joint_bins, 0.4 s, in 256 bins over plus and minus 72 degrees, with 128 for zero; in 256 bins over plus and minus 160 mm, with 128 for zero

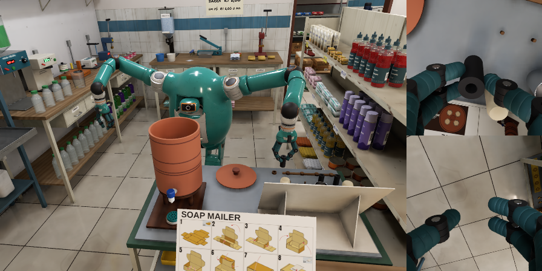R joints 76 116 -77 119 104 -73 -69, 307 -474 980, 0 0 -100, 2 100 0, 28, tips 0 -23 145, 12 22 146, -12 22 147. L joints 73 113 -78 99 -72 74 116, 337 563 981, 0 0 -100, -41 91 0, 17, tips 0 17 145, 12 -17 146, -12 -17 146. Torso joints 479. Base. Camera 1433 622 1666, -81 -34 -47, -36 93 -4

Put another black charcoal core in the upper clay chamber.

128 128 128 128 128 128 128 57 128 128 128 128 128 128 128 128 128 142 114 145 130 126 153 164 5 128 128 128 128 128 128 128 128 128 128 128 128 128
